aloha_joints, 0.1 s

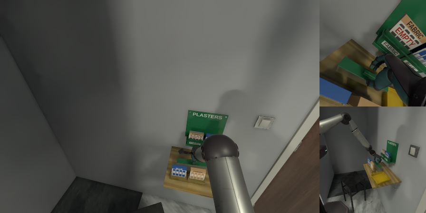R joints -22 69 -8 74 4 -1 8, 688 196 940, 2 1 -100, 99 16 2, 34, tips 15 22 124, 24 71 125, 6 71 125, -10 41 62, -22 39 56. Torso joints 884. Base. Camera 27 186 1787, 77 28 -57, 34 -94 0
[-0.387, 1.204, -0.137, 1.300, 0.078, -0.017, 0.145, 0.36, 0.015, 0.022, 0.124, 0.024, 0.071, 0.125, 0.006, 0.071, 0.125, -0.010, 0.041, 0.062, -0.022, 0.039, 0.056, 0.884, 0.000, 0.000, 0.000]

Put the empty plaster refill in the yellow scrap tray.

[-0.387, 1.142, -0.137, 1.330, 0.074, 0.015, 0.140, 0.36, 0.015, 0.022, 0.124, 0.024, 0.072, 0.126, 0.006, 0.071, 0.125, -0.010, 0.041, 0.064, -0.021, 0.040, 0.058, 0.884, 0.000, 0.000, 0.000]
